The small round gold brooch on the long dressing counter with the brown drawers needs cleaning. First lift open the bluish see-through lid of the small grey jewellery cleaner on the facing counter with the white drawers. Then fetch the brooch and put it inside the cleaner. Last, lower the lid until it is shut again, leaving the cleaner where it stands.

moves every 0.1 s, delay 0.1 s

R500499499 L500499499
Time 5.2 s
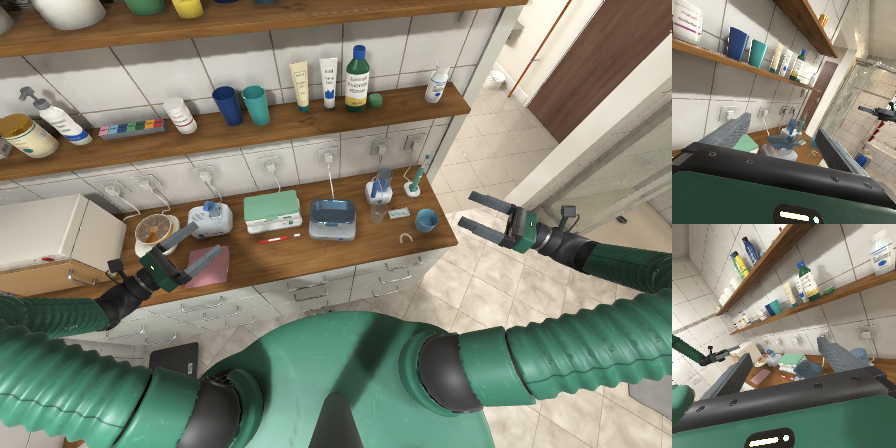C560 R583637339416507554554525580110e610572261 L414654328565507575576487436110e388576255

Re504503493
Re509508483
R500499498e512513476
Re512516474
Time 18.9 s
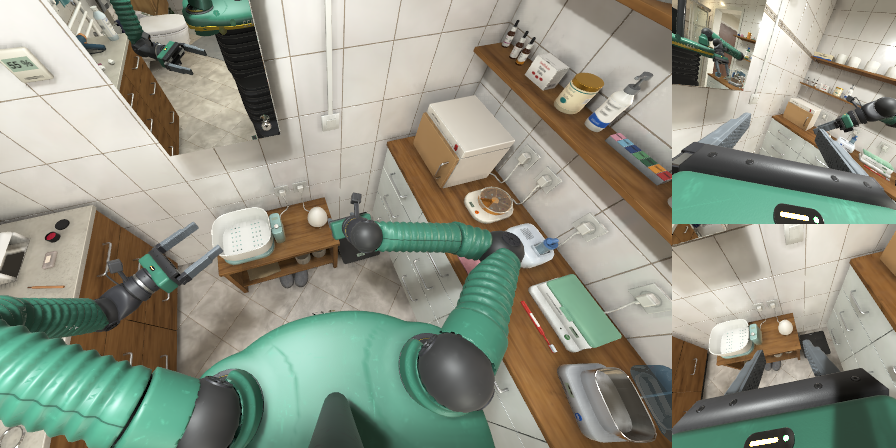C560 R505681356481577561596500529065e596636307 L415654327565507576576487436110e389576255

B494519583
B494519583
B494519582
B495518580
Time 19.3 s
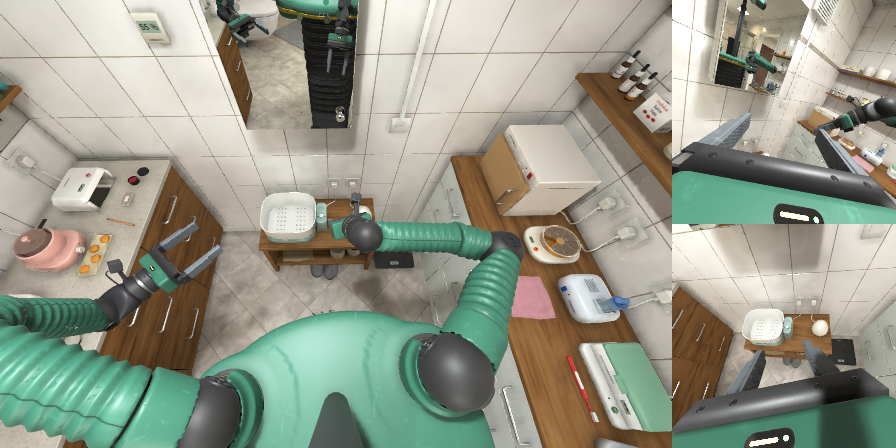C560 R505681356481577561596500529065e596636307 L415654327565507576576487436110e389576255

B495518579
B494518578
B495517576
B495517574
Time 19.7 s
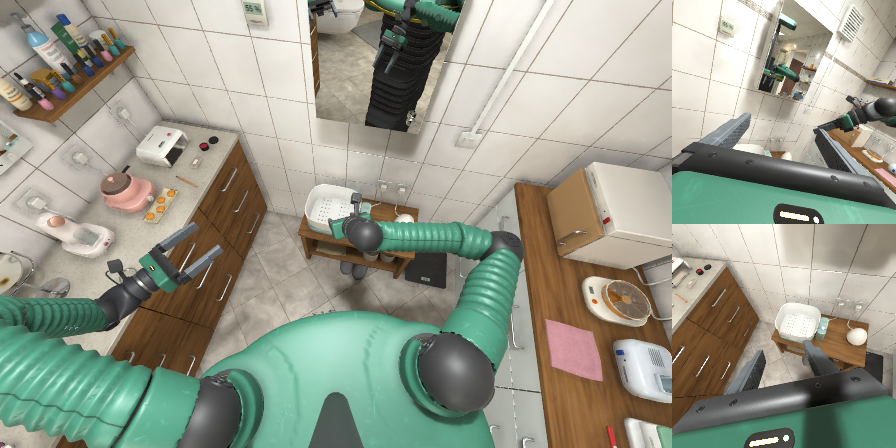C560 R505681356481577561596500529065e596636307 L415654327565507576576487436110e389576254

B495517572
B495516569
B496515567
B496515564
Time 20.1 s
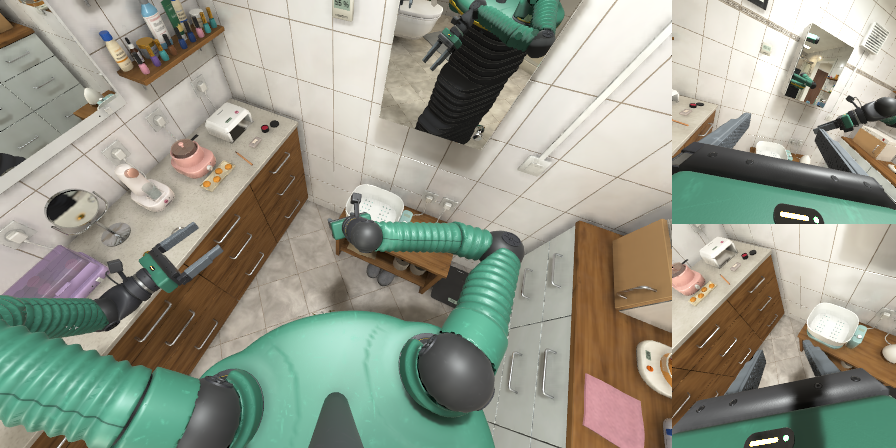C560 R505681356481577561596500529065e596636307 L415654328565507576576487436110e389576255

B496514561
B496513559
B497513556
B497512553
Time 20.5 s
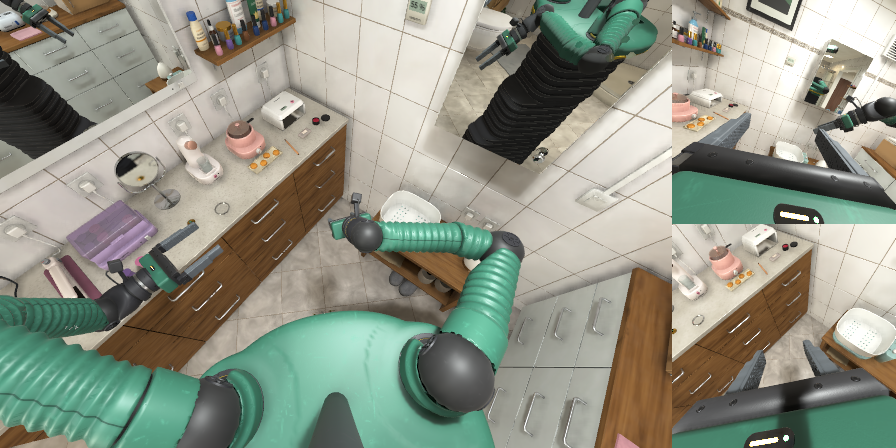C560 R505681356481577561596500529065e596636307 L415654328565507576576487436110e389576255

B497511550
B497511546
B497510543
B498509539
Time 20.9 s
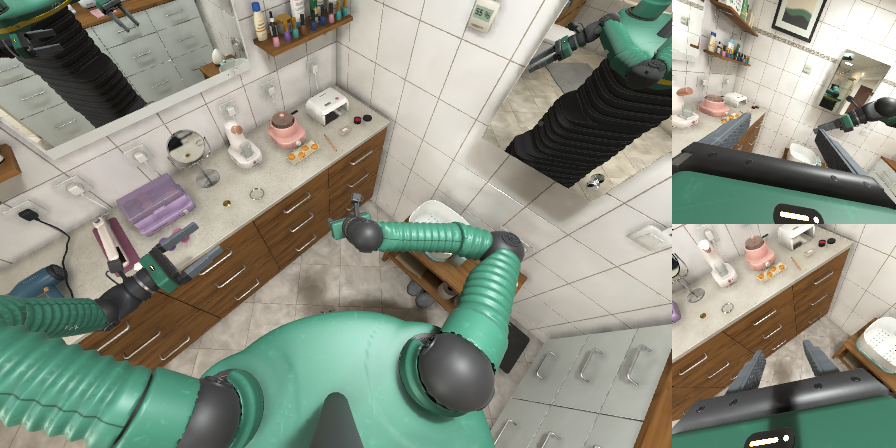C560 R505681356481577561596500529065e596636307 L415654328565507576576487436110e389576255

B498508535
B498508532
B498507528
B499505524
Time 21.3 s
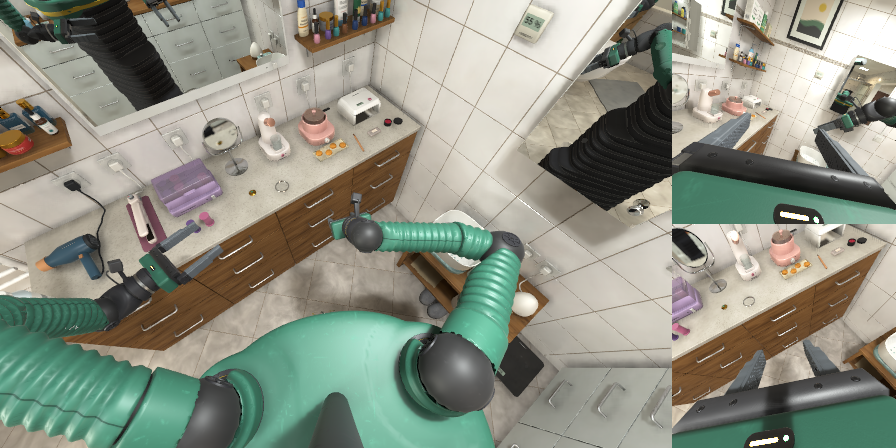C560 R505681356481577562596500529065e596636307 L415654328565507576576487436110e389576255

B499504521
B499504517
B499503512
B500502508
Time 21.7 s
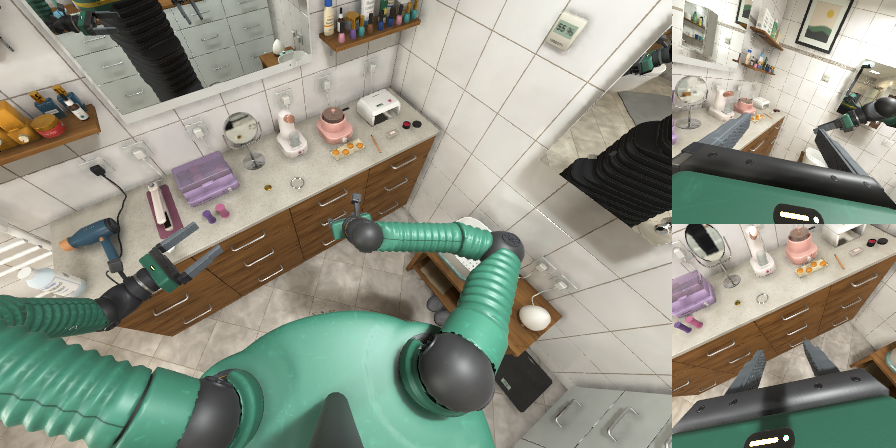C560 R505681356481577562596500529065e596636307 L415654328565507576576487436110e389576255

B500501504
hold
hold
hold
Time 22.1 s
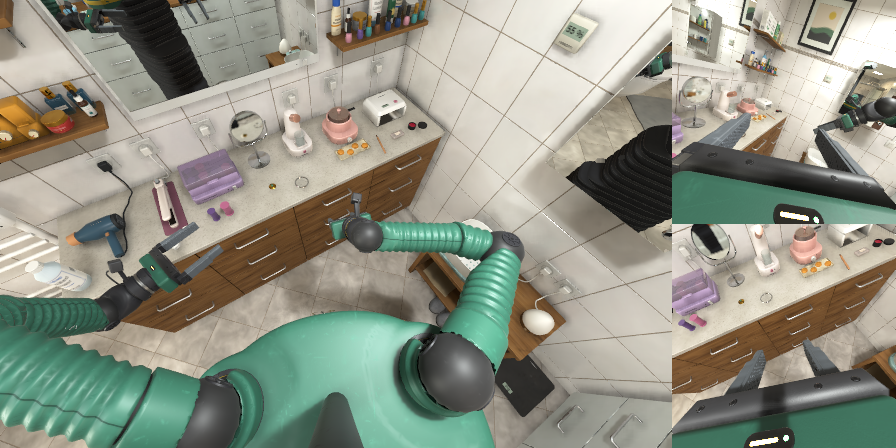C560 R505681356481577562596500529065e596636307 L415654328565507576576487436110e389576255

hold
hold
hold
B506500503
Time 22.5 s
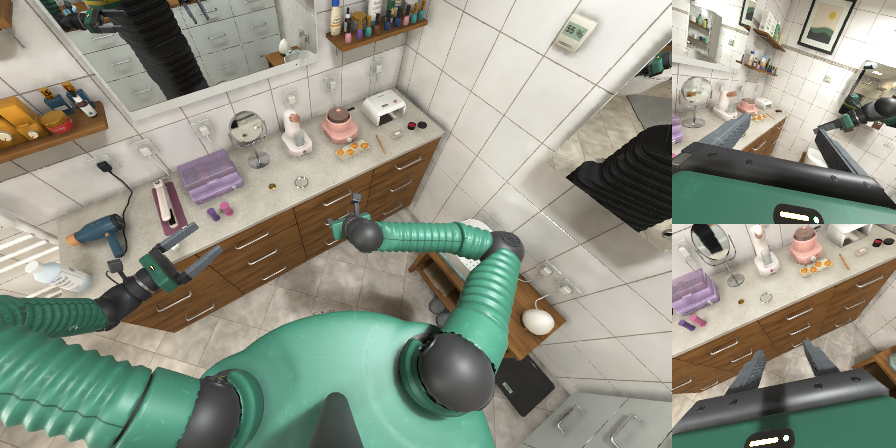C560 R505681356481577562596500529065e596636307 L415654328565507576576487436110e389576255

B515501508
B526501513
B536502519
B545503524
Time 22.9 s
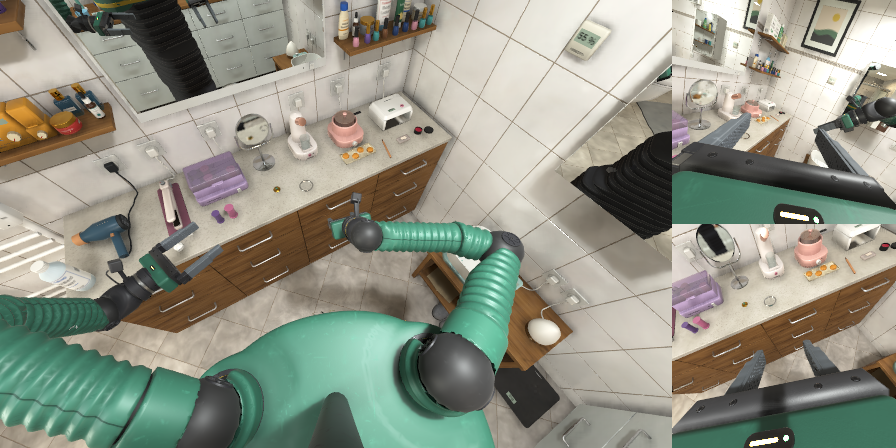C560 R505681358481576562596500529065e596636307 L414654329565507576576487436110e388576256

B552503527
B558503530
B562504532
B564504533
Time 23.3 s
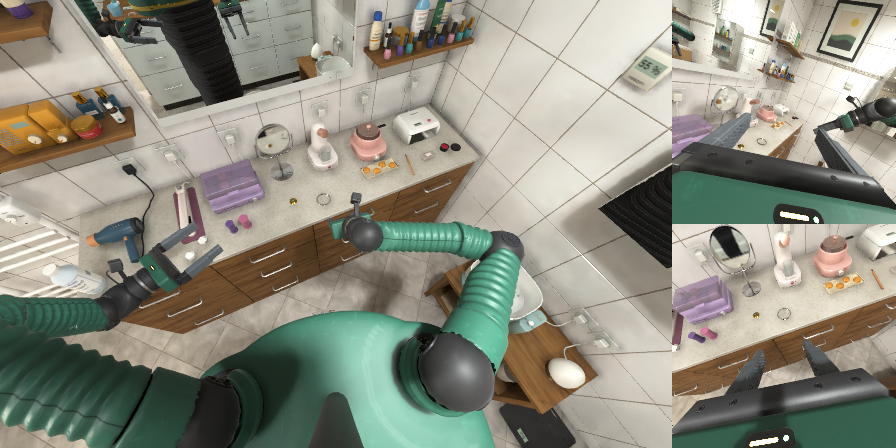C560 R505681357481577562596500529065e597636303 L414654328565507576576487436110e389576254

B564504534
B563504533
B560504531
B554504528
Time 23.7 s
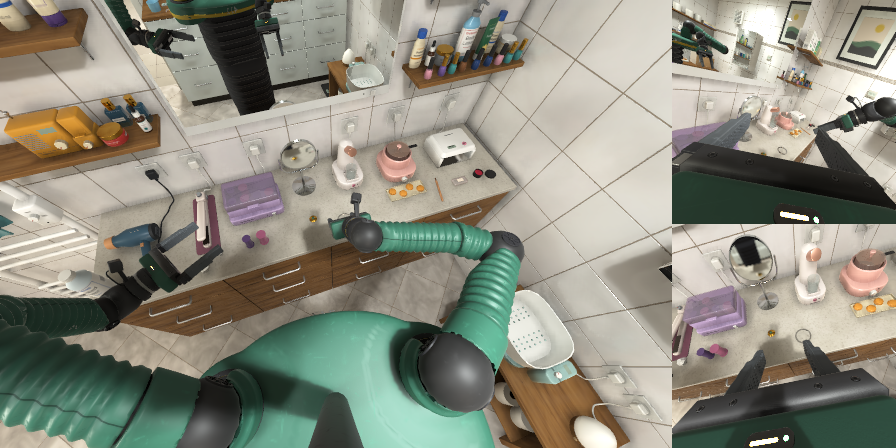C561 R505681356481577561596500529065e597636302 L415654327565507576576487436110e389576252

B547503525
B539502521
B530501515
B520501510
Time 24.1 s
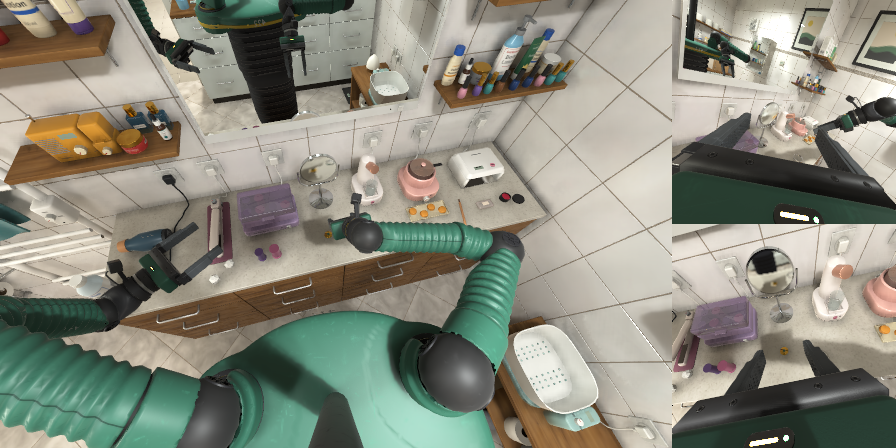C561 R505681355481577561596500529065e597636304 L415654327565507575576486436110e390576252

B509500505
hold
hold
hold
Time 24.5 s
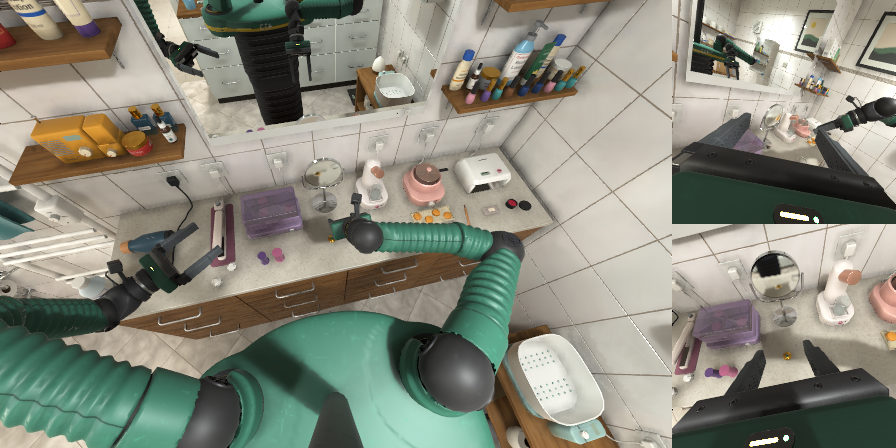C560 R505681356481577561596500529065e596636307 L415654327565507575576487436110e389576254

hold
hold
hold
hold
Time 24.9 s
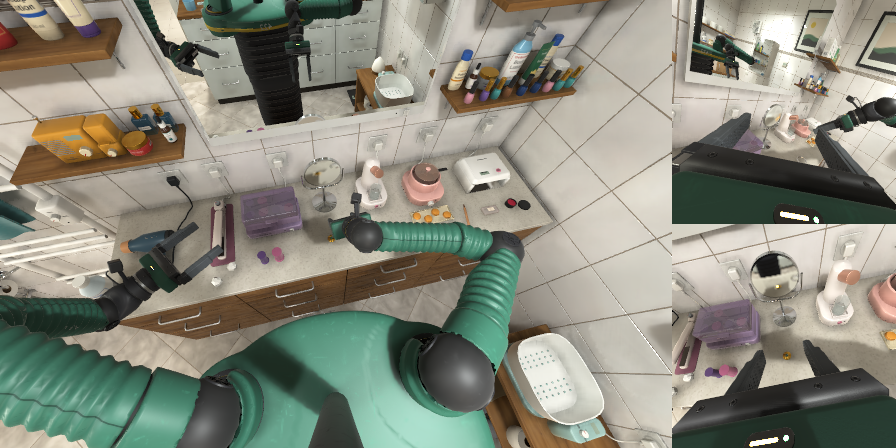C560 R505681356481577561596500529065e596636307 L415654328565507575576487436110e389576255

hold
R500510500500499500493
R498524502500498500500
R496536505500498500500
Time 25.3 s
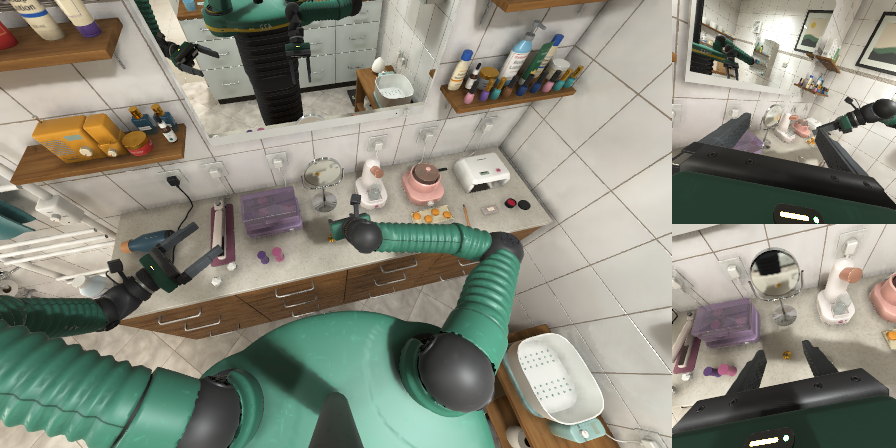C560 R505685357481577561595500530058e596637308 L415654328565507576576487436110e389576255

R495543506500497500500
R494549505500497500500
R494551505500496500500e494524493
R493553506500496501500
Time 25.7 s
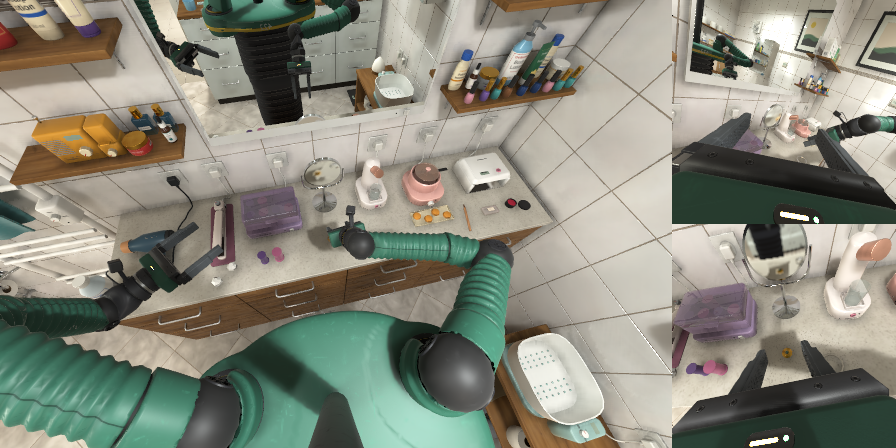C560 R502704359479577560594499534058e594644306 L415654328565507576576487436110e389576255

R493553507500496501500
R493552509500497500500
R493550512500498500500
R492545513
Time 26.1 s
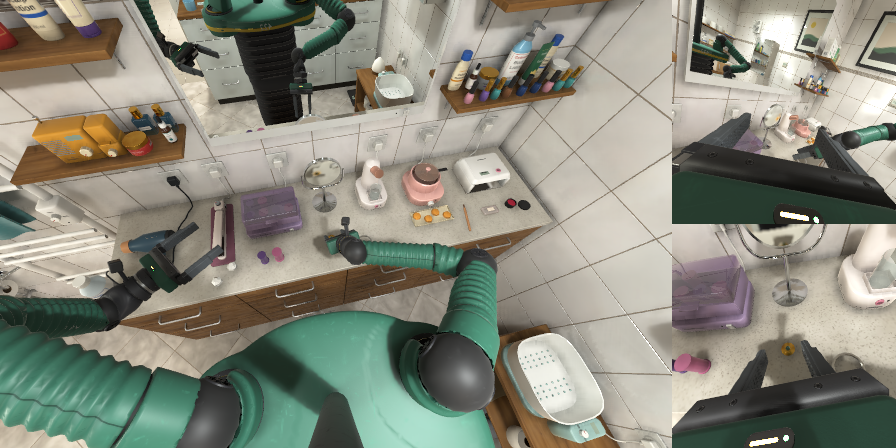C560 R499727364476577559592499538058e589654304 L415654328565507576576487436110e388576255

R493537513500499501500
R495527511
R497518508
R499509504
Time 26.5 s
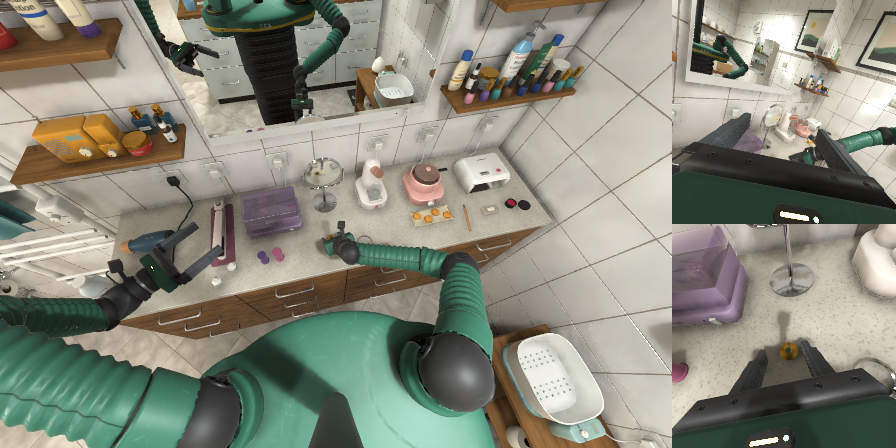C560 R496742369475577558592500539058e582660304 L415654328565507576576487436110e389576255

hold
R502499500500500500500
hold
hold
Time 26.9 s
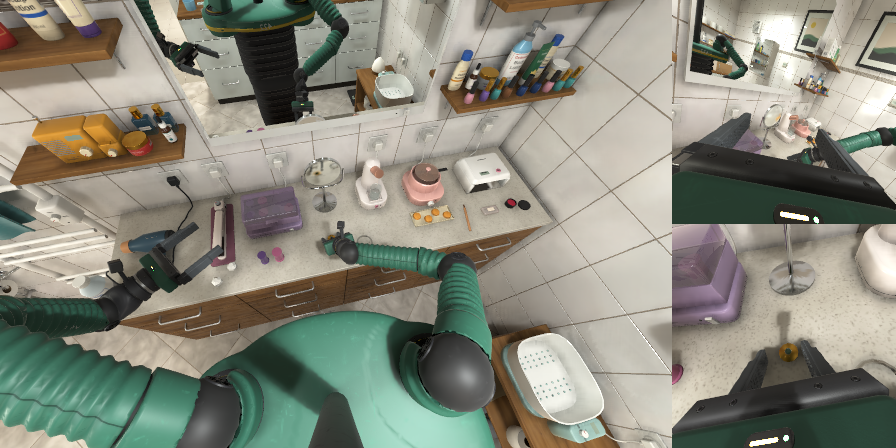C560 R496744370475577558592500540058e581661304 L415654328565507576576487436110e389576255

hold
R501500501
R501501503
R501502504
R500502503
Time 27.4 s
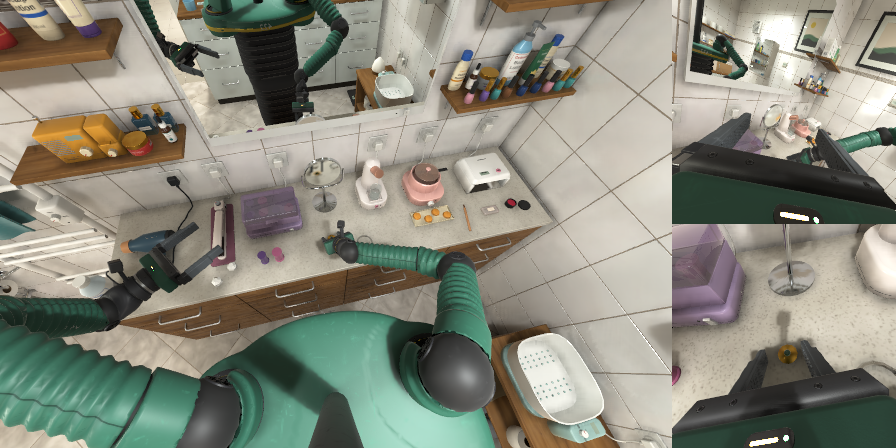C560 R496744371475577558592500539058e580661305 L415654328565507576576487436110e389576255

R500503503
R499503503
R500504502
R501504500
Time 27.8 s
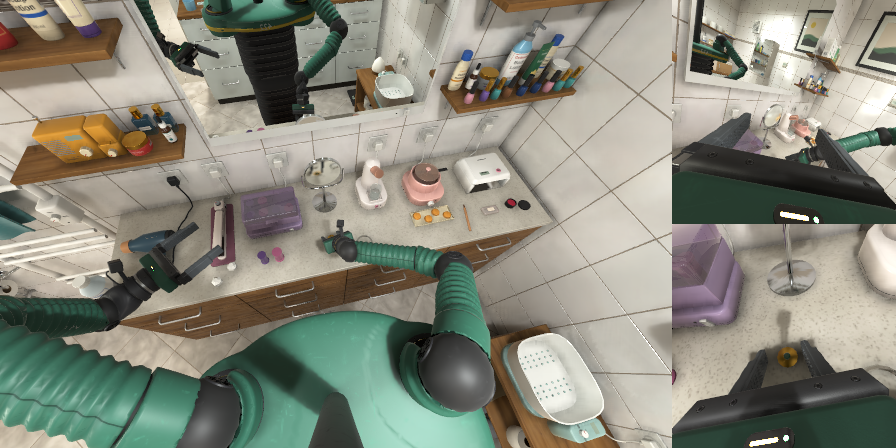C560 R495746373475578558592500540058e579661305 L415654328565507576576487436110e389576255

R501504499
R501504499
R501505499
R501499499
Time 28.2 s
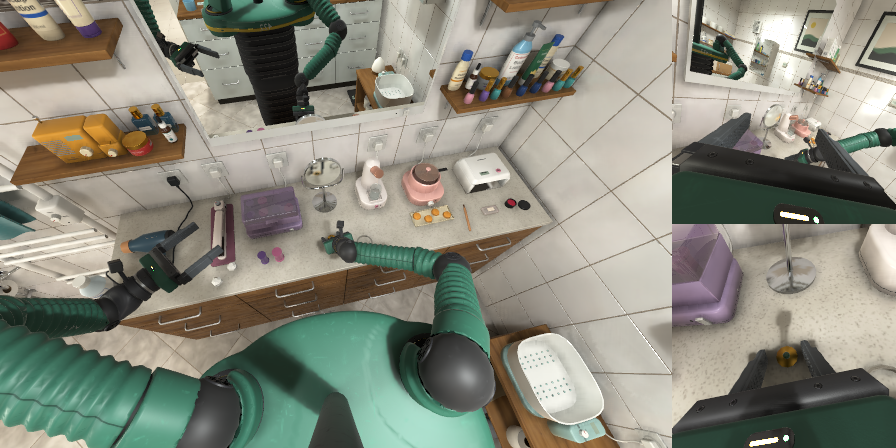C560 R495748373475577558592500540058e578662305 L415654328565507576576487436110e389576255

hold
hold
hold
hold
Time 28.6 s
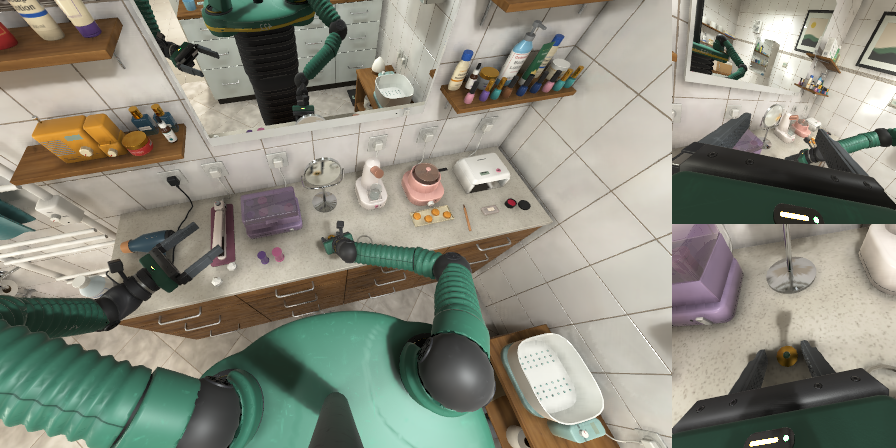C560 R495748372475577558592500539058e578662305 L415654328565507575576487436110e389576255

hold
R501499500500500500471
hold
hold
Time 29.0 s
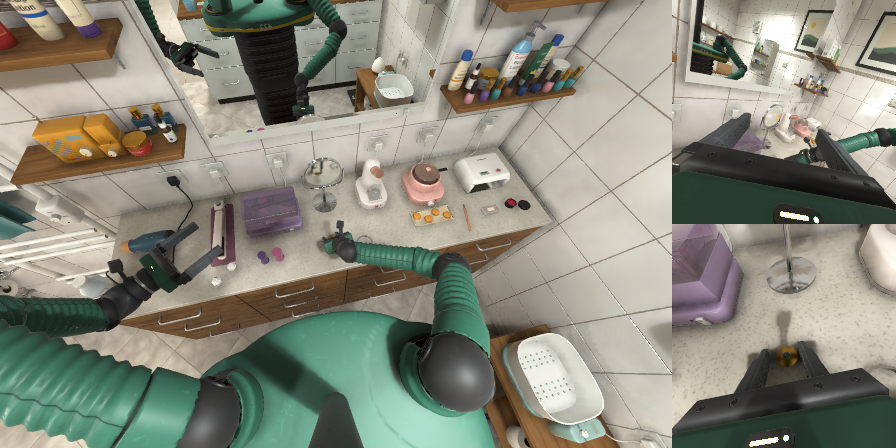C560 R495748373475578558592500539041e578662305 L415654328565507576576487436110e389576255

hold
R501498499
R502491498500500500492
R502482496
R503473494
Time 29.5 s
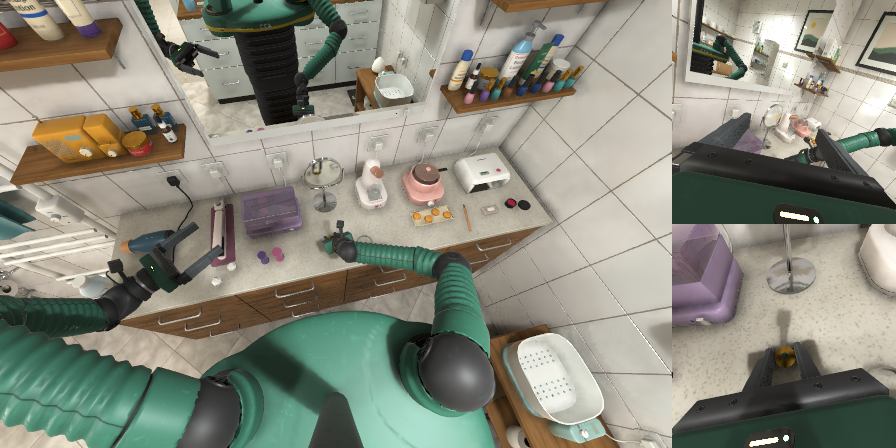C560 R495746373475578558592500539034e578662305 L415654328565507576576487436110e389576255

R504466493
R504459490
R504454488
R503451486500501500500
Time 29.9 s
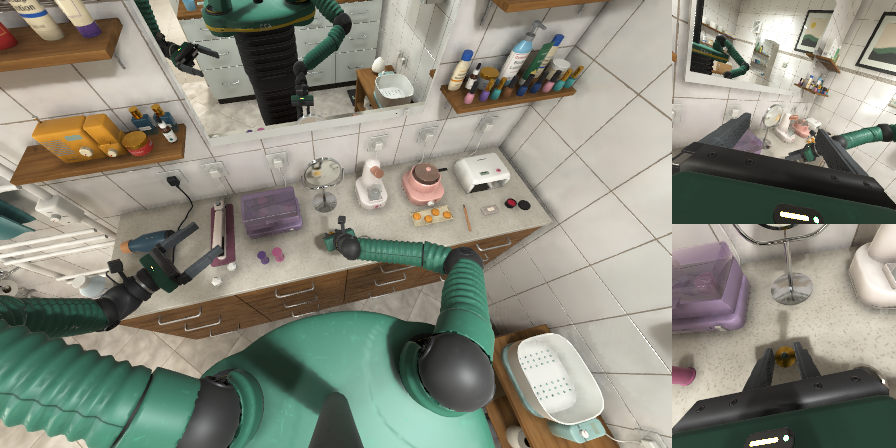C560 R496733370475577558592500539034e584655306 L415654328565507575576487436110e389576255

R503450485500502500500e511482503
R503451483e510483502
R504451483500501500500
R503451483500502500500
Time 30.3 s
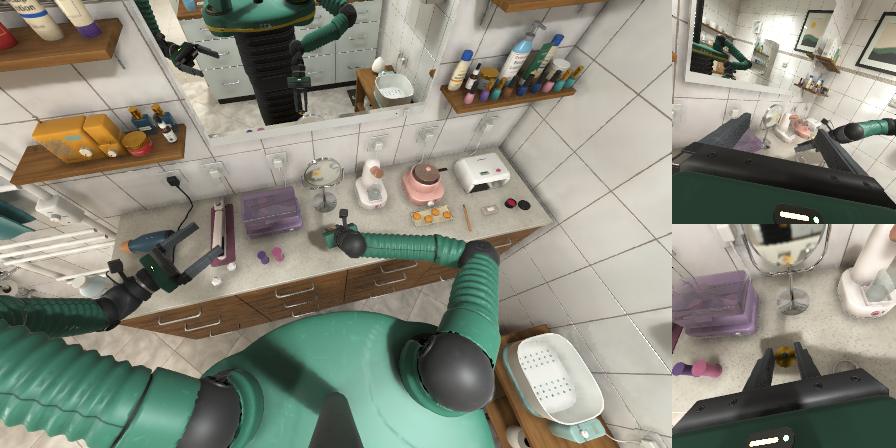C560 R497712363476577559592500538034e590647307 L415654328565507575576487436110e388576255

R503452484
R503454484501501500500
R503458485501501500500
R503465488500501500500e499488504
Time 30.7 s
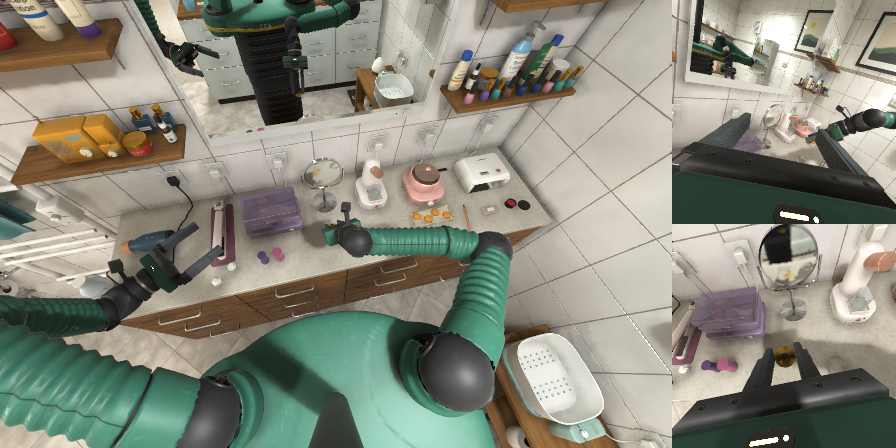C560 R498692357477577560593500536034e592639309 L415654328565507575576487436110e388576255

R502473491
R502484495500501500500
hold
hold
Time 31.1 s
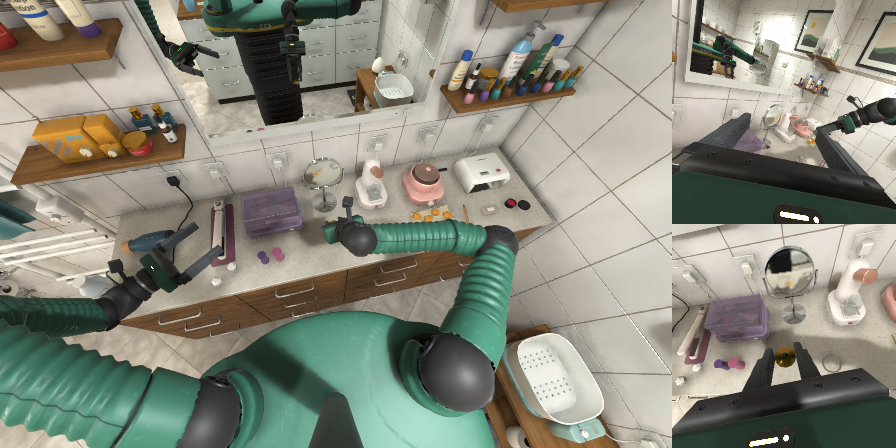C560 R499681353477577560594500535034e592634310 L415654328565507575576487436110e388576255

hold
B500500498
B499498494
B497496488
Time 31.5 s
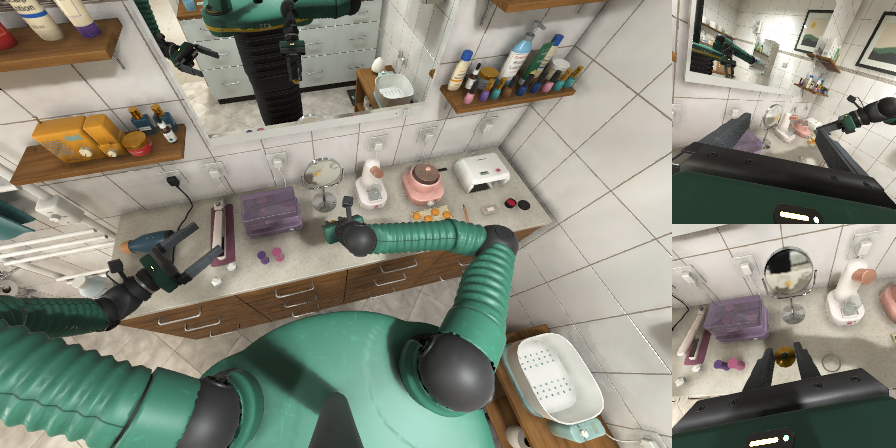C560 R499681353478577560594500535034e592634310 L415654328565507576576487436110e389576255

B495495481
B493493474
B492491467
B490489461
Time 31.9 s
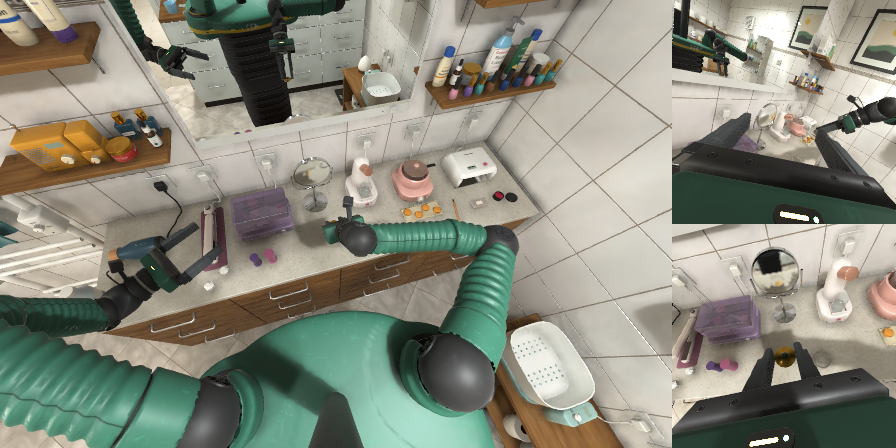C560 R500681353478577560594500535034e594634310 L415654328565507575576487436110e390576255

R502499499 B489488455
B487487449
B486485444
B485484440
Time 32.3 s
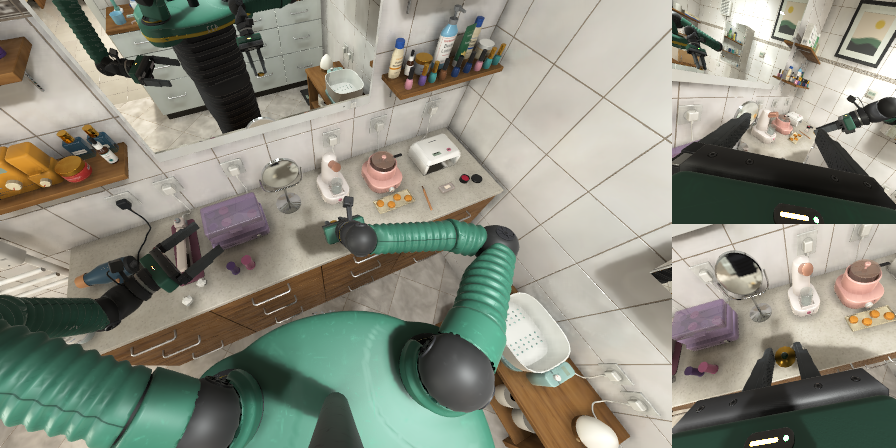C560 R499681353477577560594500535034e593634310 L415654328565507575576487436110e389576255

B483483436
B482482431
B481481427
B481481425
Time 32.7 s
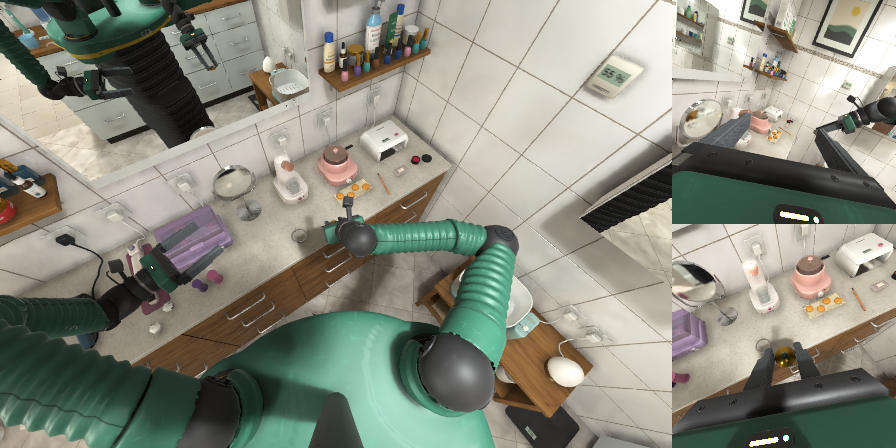C560 R499681353477577560594500535034e593634310 L415654327565507575576487436110e389576255

B480480423
B479479420
B479479419
B479479419
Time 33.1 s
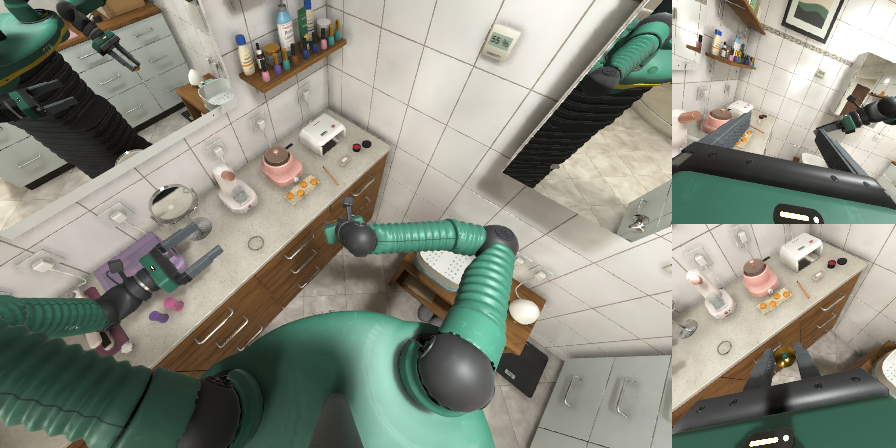C560 R499681353477577560594500535034e593634310 L415654327565507575576487436110e389576254

B479479418
B479479418
B479479419
B479479421
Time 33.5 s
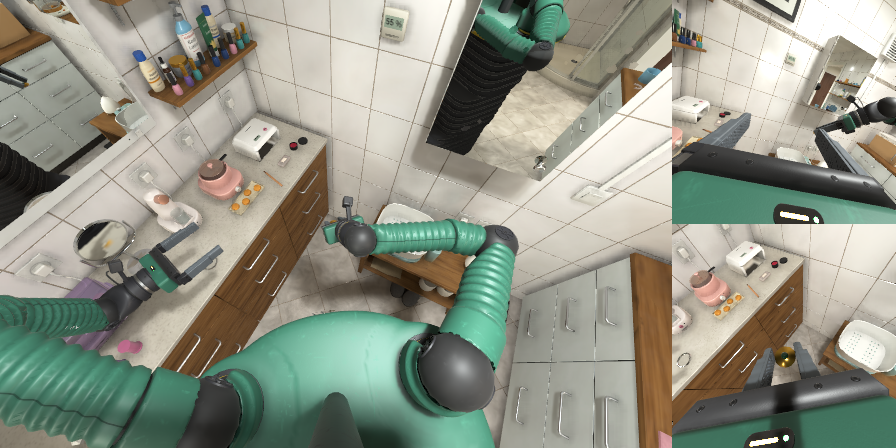C560 R499681353477577560594500535034e592634310 L415654327565507575576487436110e388576255

B480480423
B481481425
B481481429
B482482433
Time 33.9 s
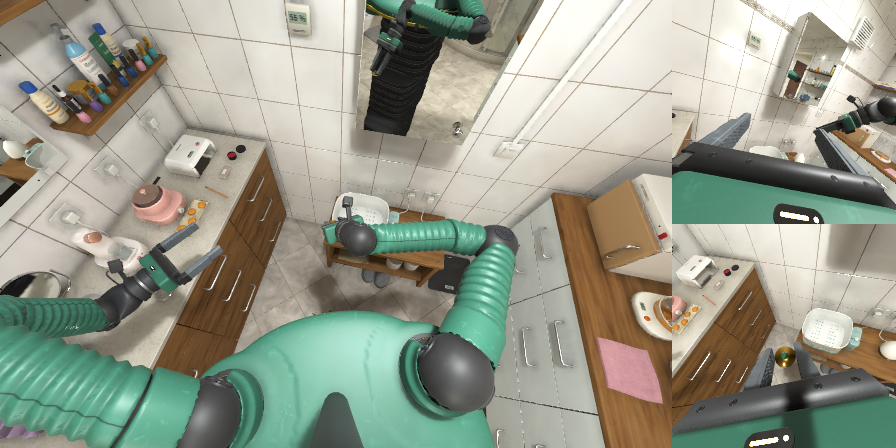C560 R498681353477577560594500535034e592634310 L414654327565507575576487436110e388576255

B484483436
B485485440
B486486446
B488487451
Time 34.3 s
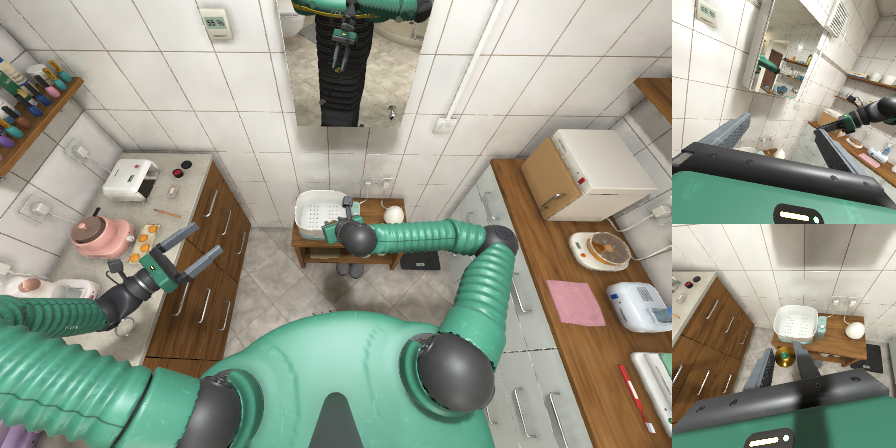C560 R498681353477577560594500535034e591634310 L414654328565507575576487436110e388576255

B489488457
B490490463
B492492469
B494493475
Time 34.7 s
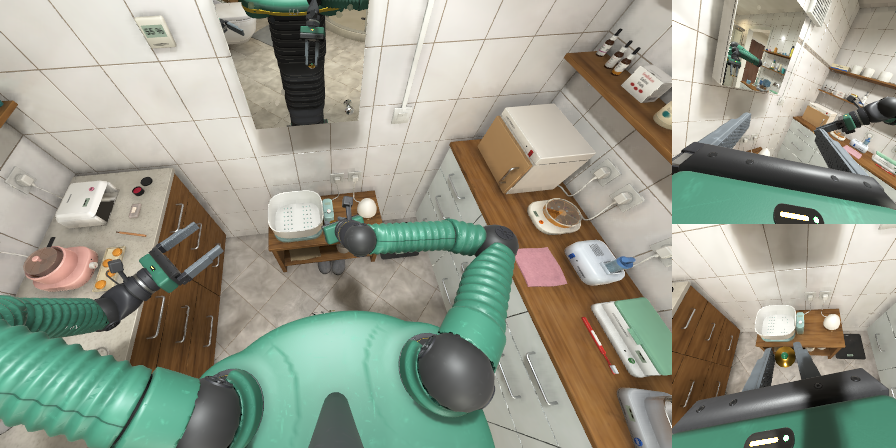C560 R498681353477577560594500535034e591634310 L414654328565507575576487436110e388576255

B496495481
B497497488
hold
B501499497
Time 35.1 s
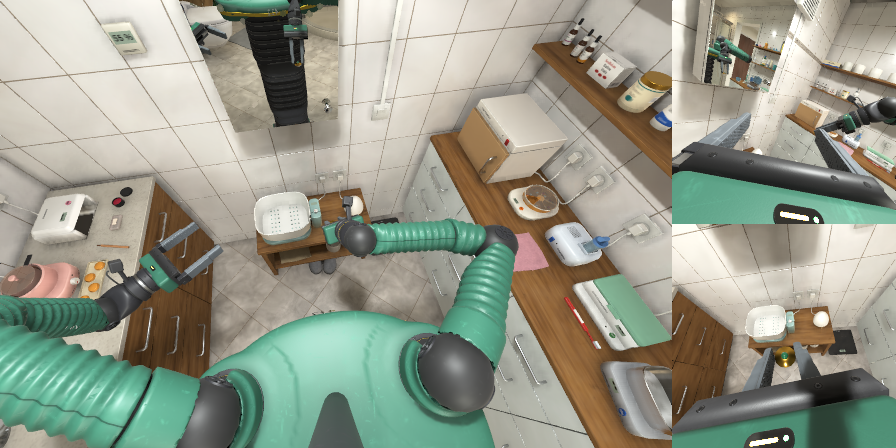C560 R498681353477577560594500535034e591634310 L414654328565507576576487436110e387576255

B503498492
B505496485
B506494477
B508492471
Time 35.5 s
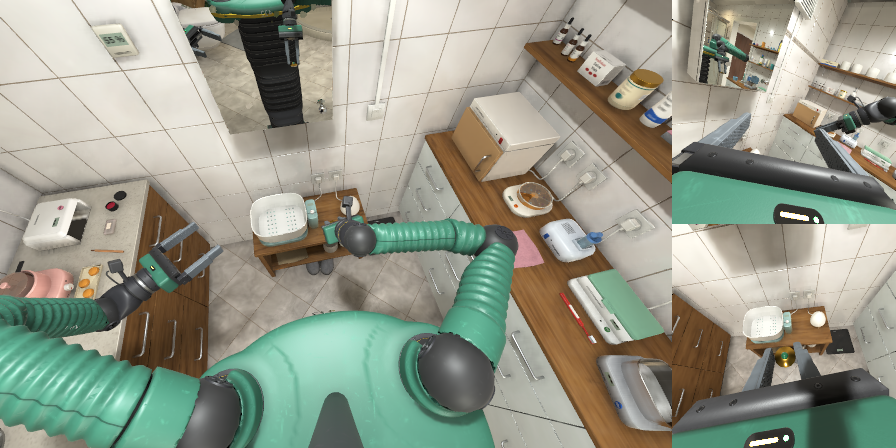C560 R499681353478577560594500535034e593634311 L415654328565507576576487436110e390576256

B510491465
B512489458
B513488452
B514486447
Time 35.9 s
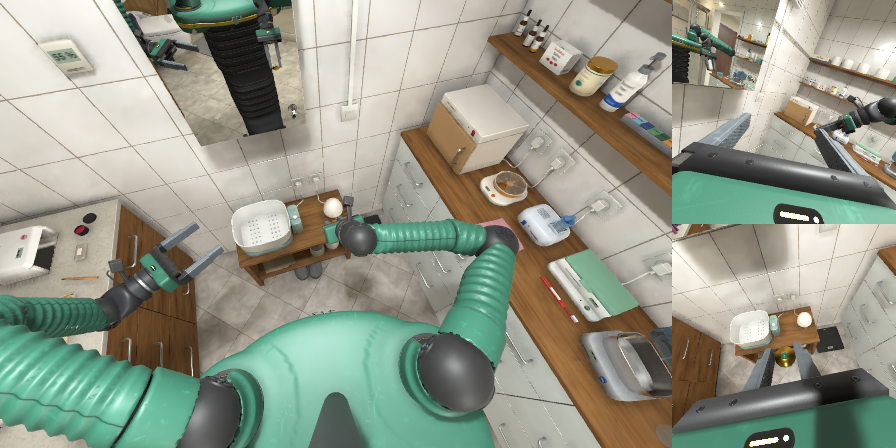C560 R499681353478577560594500535034e593634311 L415654328565507575576487436110e389576256

B516485442
B517484437
B518483433
B519481429
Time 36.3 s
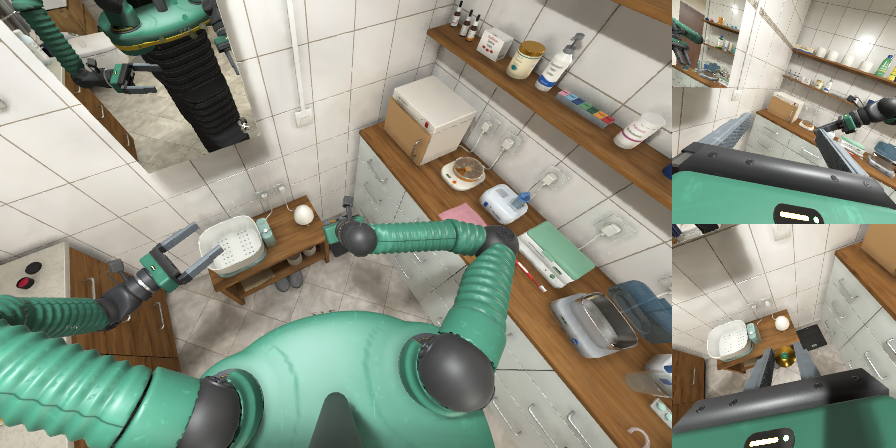C560 R499681353477577560594500535034e593634310 L415654328565507575576487436110e390576255

B520480426
B521479423
B521479421
B521479420
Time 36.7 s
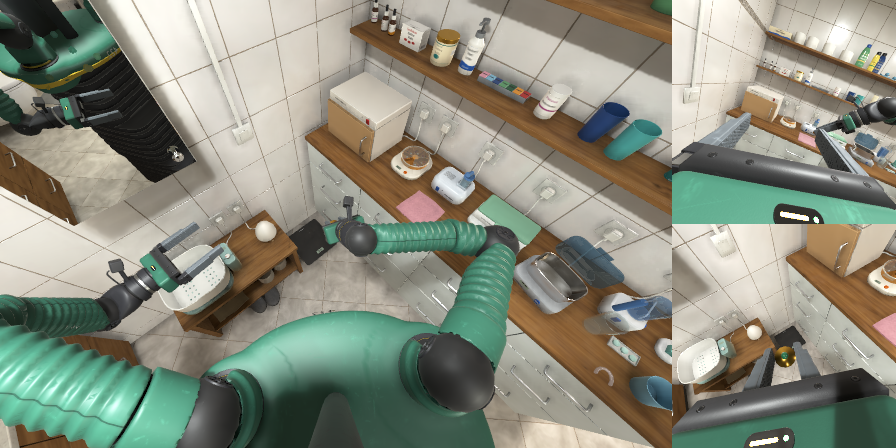C560 R500681353477577560594500535034e594634310 L415654328565507575576487436110e390576255

B522478419
B522478418
B522478418
B522478419
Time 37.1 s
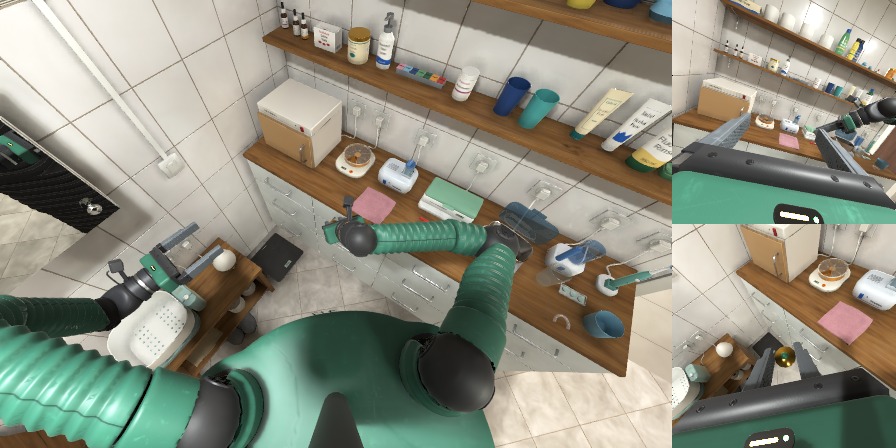C560 R499681353477577560594500535034e593634310 L415654328565507575576487436110e389576255

B521479421
B520479423
B520480425
B519481428
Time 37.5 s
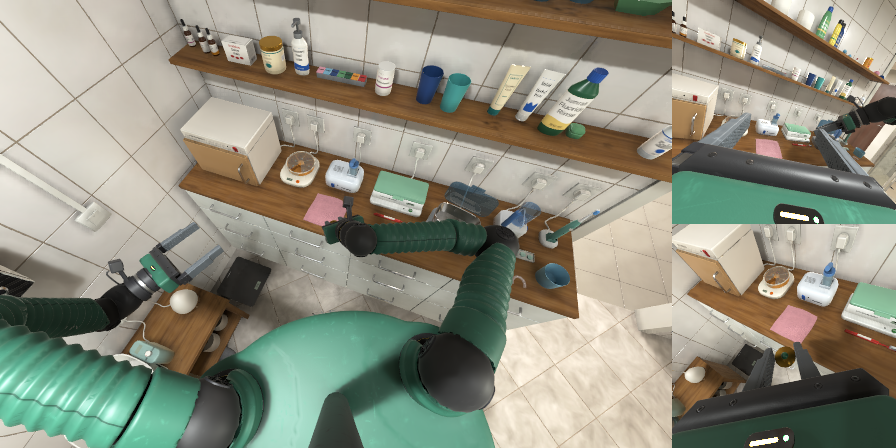C560 R499681353477577560594500535034e593634310 L415654327565507575576487436110e389576254

B518482431
B518483435
B517484440
B515485445
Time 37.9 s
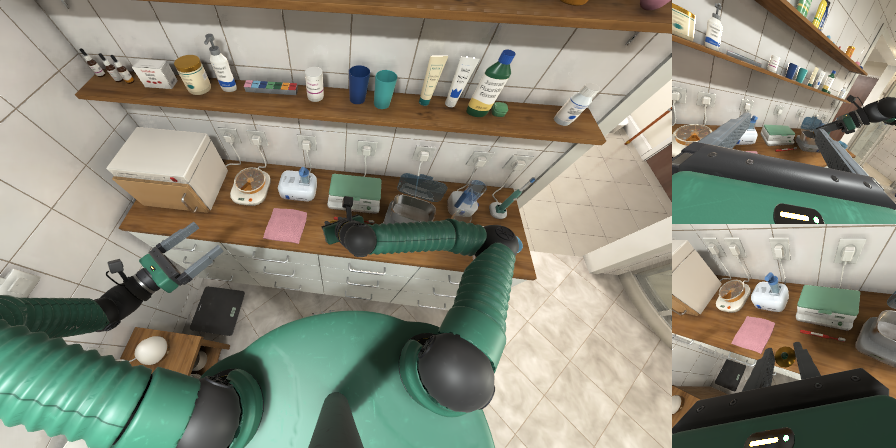C560 R499681353477577560594500535034e592634310 L415654327565507575576487436110e388576255

B513487450
B512489456
B510490462
B509492469
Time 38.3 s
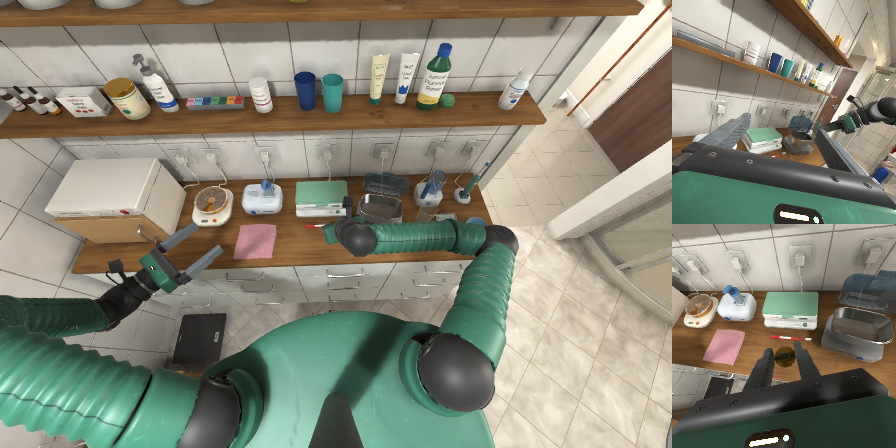C560 R499681353477577560594500535034e592634310 L415654327565507575576487436110e388576254

B507494475
B505496481
B503497489
B502499495
